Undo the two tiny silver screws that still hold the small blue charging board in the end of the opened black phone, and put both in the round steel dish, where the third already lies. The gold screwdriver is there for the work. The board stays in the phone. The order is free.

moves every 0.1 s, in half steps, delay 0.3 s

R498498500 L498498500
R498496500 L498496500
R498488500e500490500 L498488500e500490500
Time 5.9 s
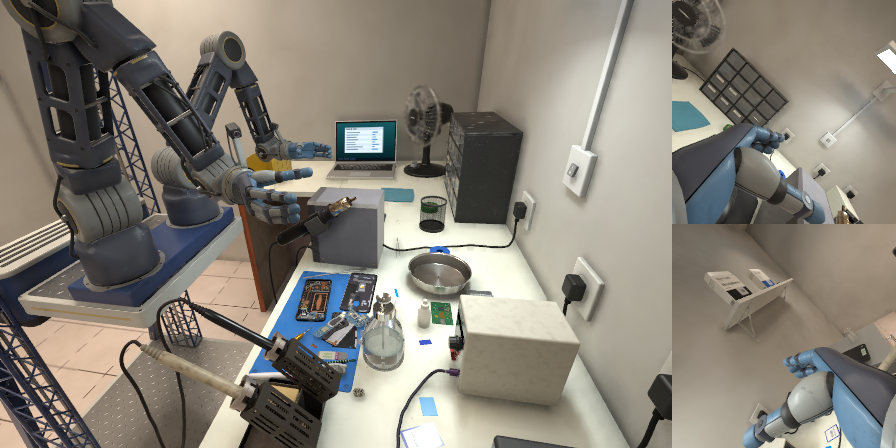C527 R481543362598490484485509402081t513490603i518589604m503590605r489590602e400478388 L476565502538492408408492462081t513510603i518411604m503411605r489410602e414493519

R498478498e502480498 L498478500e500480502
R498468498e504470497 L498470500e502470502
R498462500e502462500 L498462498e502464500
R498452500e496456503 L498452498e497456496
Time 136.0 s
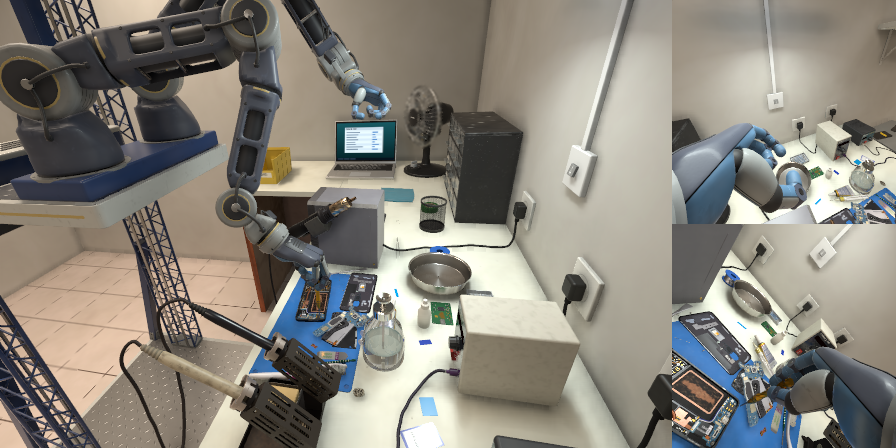C527 R480605386512599500591489459000t514535603i520546605m503548605r491532549e457488430 L515535447486571431402500520014t514479591i514442592m505464562r491466555e447440486

R504498501498574500500
R507500503500564500500
R511498505500558498500e426618588
R509496505500566498500e459590538
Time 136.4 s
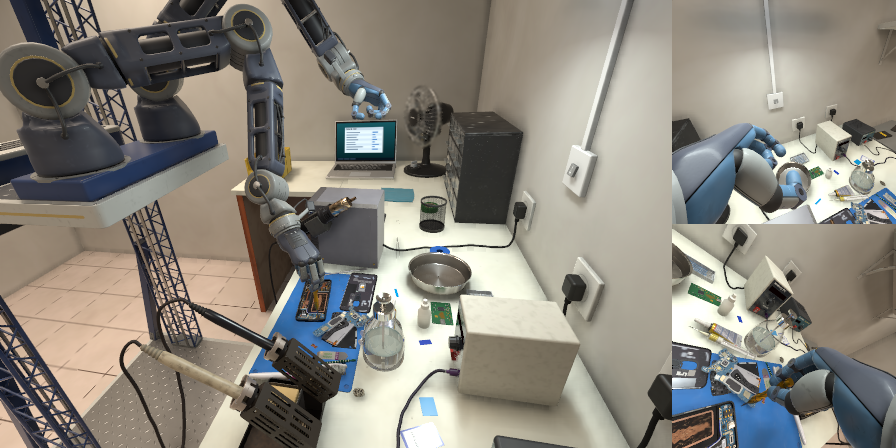C527 R479605385508599492542489410000t514535603i520546605m503548605r491532549e444496456 L515535447486571431402500520014t514479591i514442592m505464562r491466555e447440486

R504496497498582500500e503552492 L498498498
R503496495498594500500
R501496494498604500500
R499498494500608502500
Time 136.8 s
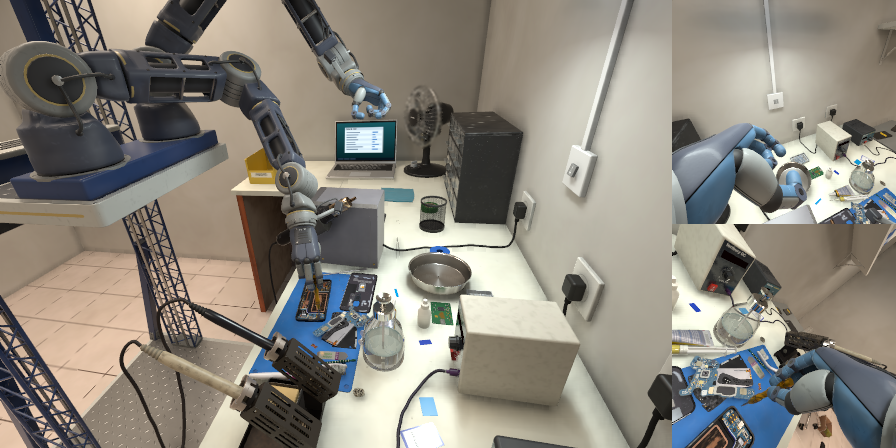C527 R481605386505599490502490401000t514535603i520546605m503548605r491532549e435512467 L515535447486571431402500520014t514479591i514442592m505464562r491466555e447440486

R499498494502598502500
R499498496502582500500
R499498496500562500500
R500498498500542500500
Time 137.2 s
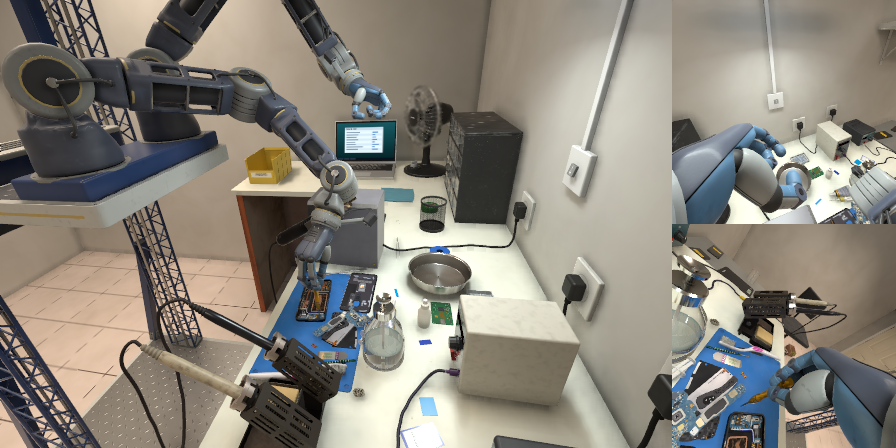C527 R481604385495599489427488433000t514535603i520546605m503548605r491532549e448519450 L515535447486571431402500520014t514479591i514442592m505464562r491466555e447440486

R498498500502522500500 L498498500
R498498500
hold
hold
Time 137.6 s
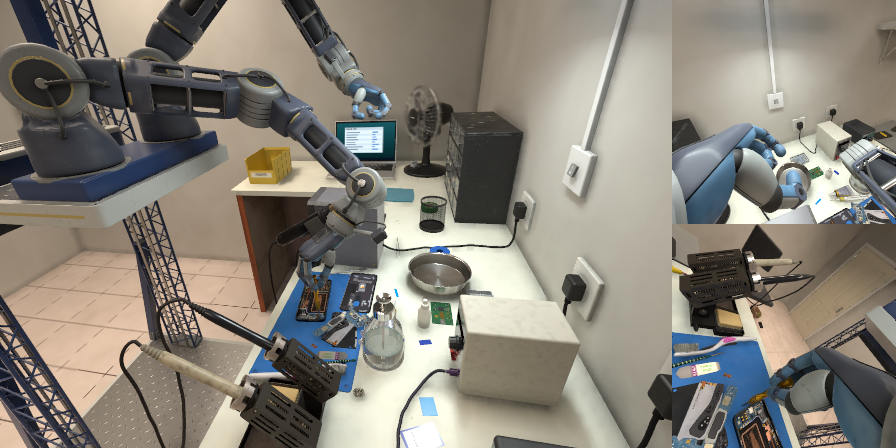C527 R481604385491599492406488468000t514535603i520546605m503548605r491532549e453519440 L515535447486571431402500520014t514479591i514442592m505464562r491466555e447440486

R499498506
R502500512502500500500
R502508514504500499500
R501514510
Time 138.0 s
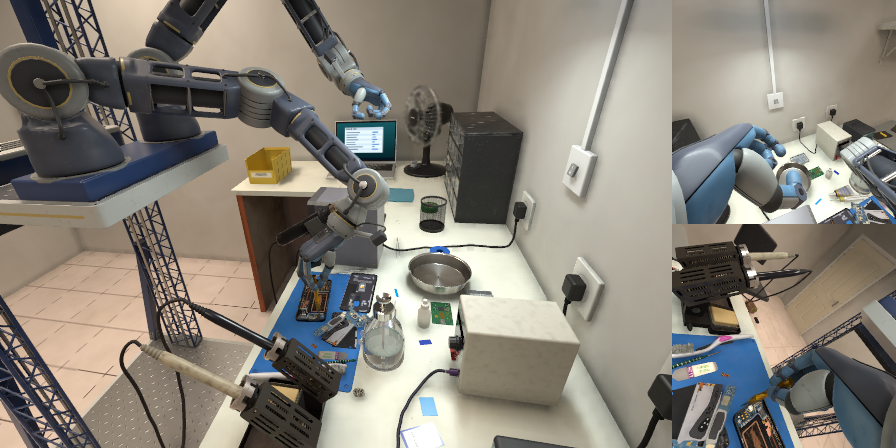C527 R481604385491599492406489469000t514535603i520546605m503548605r491532549e453519440 L515535447486571431402500520014t514479591i514442592m505464562r491466555e447440486

R499512506
hold
hold
hold
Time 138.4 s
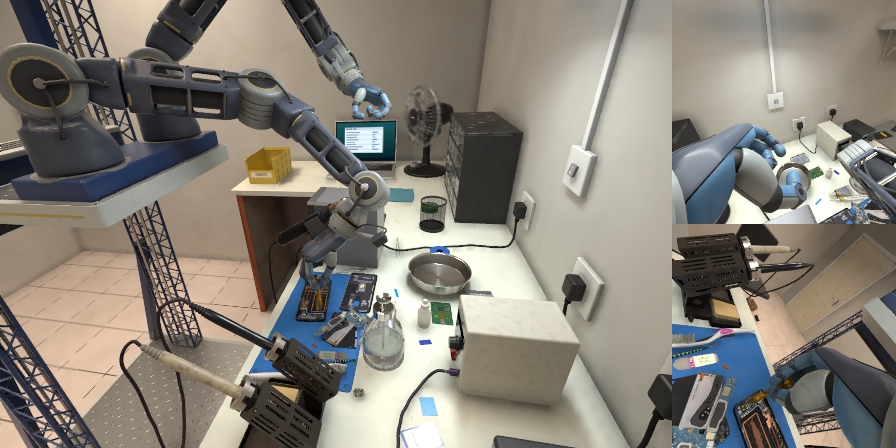C527 R482607387491599494406489469000t514535603i520546605m503548605r491532549e453520439 L515535447486571431402500520014t514479591i514442592m505464562r491466555e447440486

hold
R498498500
hold
hold
R498500500
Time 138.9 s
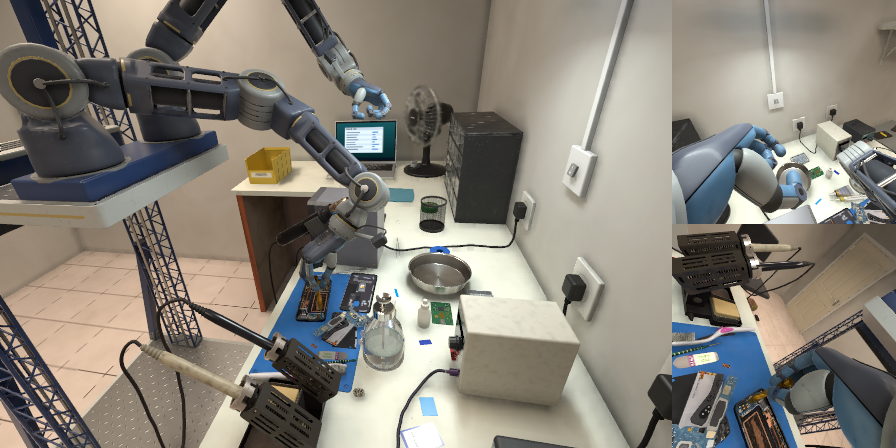C527 R482607387491599494406489469000t514535603i520546605m503548605r491532549e453520440 L515535447486571431402500520014t514479591i514442592m505464562r491466555e447440486

hold
R498498500
hold
hold
hold
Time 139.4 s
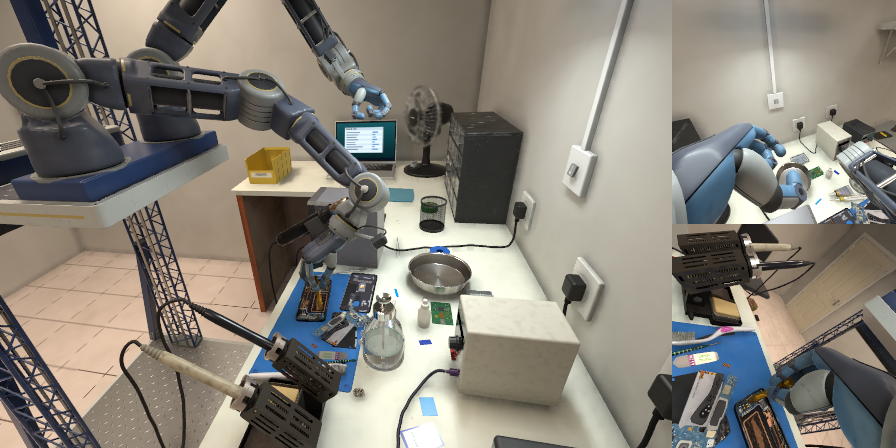C527 R482607388491599494406489469000t514535603i520546605m503548605r491532549e453520440 L515535447486571431402500520014t514479591i514442592m505464562r491466555e447440486

R496498503
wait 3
R498500498
R498502498
R498504500
hold
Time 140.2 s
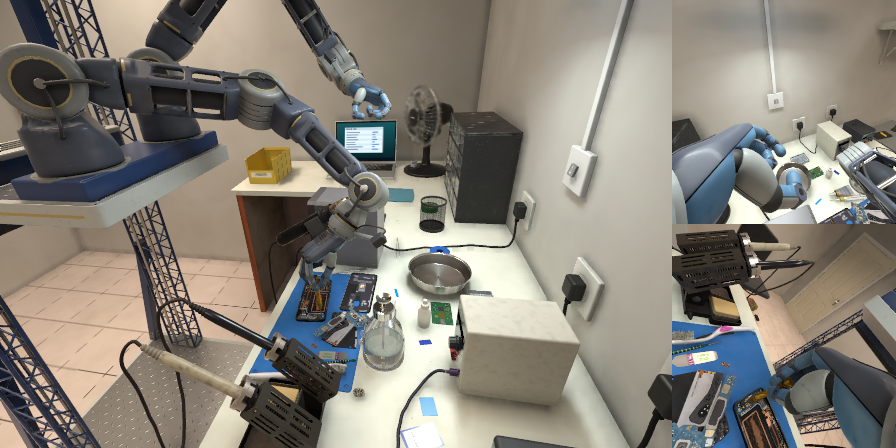C527 R482607388491599494406489469000t514535603i520546605m503548605r491532549e453520440 L515535447486571431402500520014t514479591i514442592m505464562r491466555e447440486

hold
hold
R498498500
R498494500
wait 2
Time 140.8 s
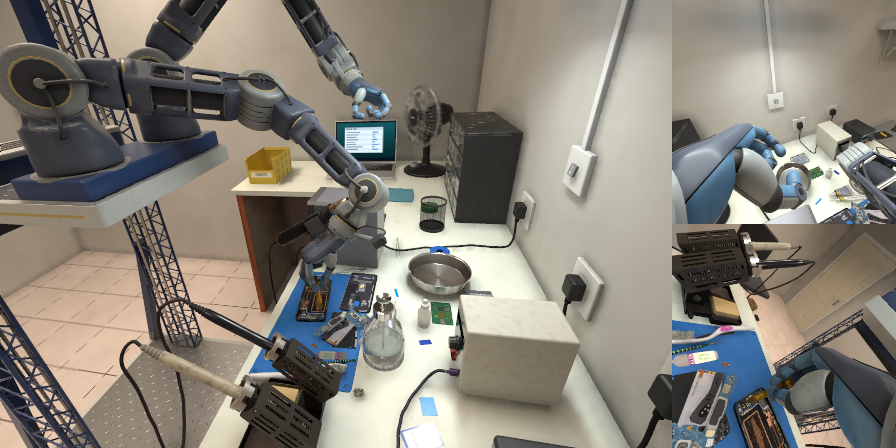C527 R482608388491599494406489469000t514535603i520546605m503548605r491532549e453520440 L515535447486571431402500520014t514479591i514442592m505464562r491466555e447440486

hold
R498500500
R498502500
R498504500
hold
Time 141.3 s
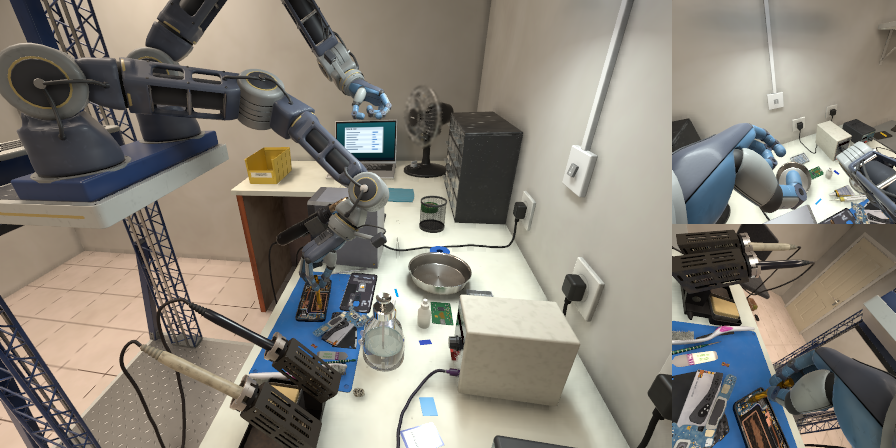C527 R482607388491599494406489469000t514535603i520546605m503548605r491532549e453520440 L515535447486571431402500520014t514479591i514442592m505464562r491466555e447440486

hold
R498498500
R498494500
hold
R498496498
R498500498
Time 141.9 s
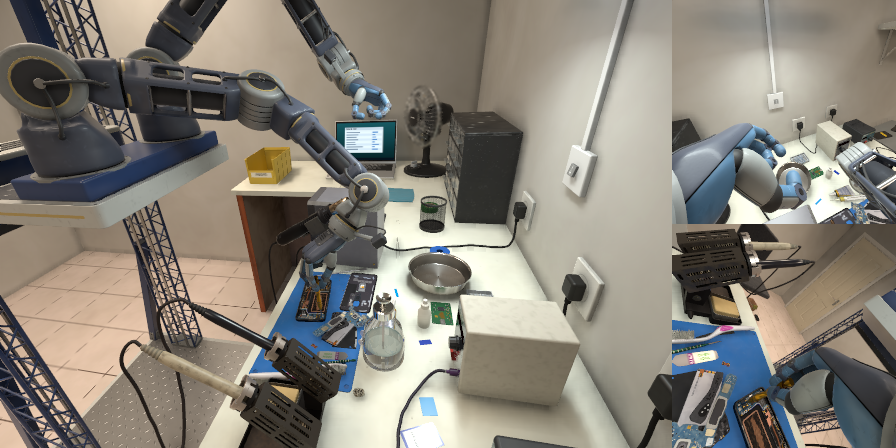C527 R482607388491599494406489469000t514535603i520546605m503548605r491532549e453520440 L515535447486571431402500520014t514479591i514442592m505464562r491466555e447440486

hold
R498502500
R498502500
hold
